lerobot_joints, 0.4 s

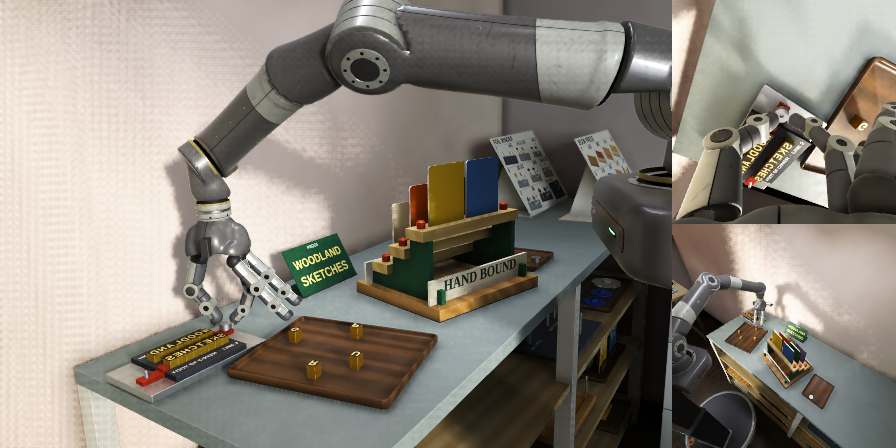R joints -11 74 -44 59 26 75 120, 760 -121 935, -2 -1 -100, -99 -13 2, 13, tips 0 -19 176, 30 123 158, 0 17 178, -30 119 162. Torso joints 901. Base. Camera 293 763 1297, 27 -94 -21, -96 -26 -5
{"j1.pos": -10.6, "j2.pos": 74.1, "j3.pos": -43.9, "j4.pos": 58.8, "j5.pos": 26.4, "j6.pos": 75.3, "j7.pos": 120.5, "grip.pos": 8, "thumb_x.pos": 0.0, "thumb_y.pos": -19.2, "thumb_z.pos": 175.7, "index_x.pos": 30.3, "index_y.pos": 123.3, "index_z.pos": 158.3, "middle_x.pos": 0.0, "middle_y.pos": 16.9, "middle_z.pos": 177.9, "ring_x.pos": -30.3, "ring_y.pos": 119.1, "ring_z.pos": 161.9, "t1.pos": 900.9, "forward.pos": 0.0, "left.pos": 0.0, "turn_left.pos": 0.0}

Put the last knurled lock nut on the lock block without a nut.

{"j1.pos": -10.7, "j2.pos": 72.8, "j3.pos": -44.4, "j4.pos": 59.4, "j5.pos": 25.6, "j6.pos": 76.5, "j7.pos": 120.4, "grip.pos": 8, "thumb_x.pos": 0.0, "thumb_y.pos": -19.6, "thumb_z.pos": 175.6, "index_x.pos": 30.3, "index_y.pos": 124.4, "index_z.pos": 157.2, "middle_x.pos": 0.0, "middle_y.pos": 17.1, "middle_z.pos": 177.9, "ring_x.pos": -30.3, "ring_y.pos": 121.5, "ring_z.pos": 159.4, "t1.pos": 900.9, "forward.pos": 0.0, "left.pos": 0.0, "turn_left.pos": 0.0}
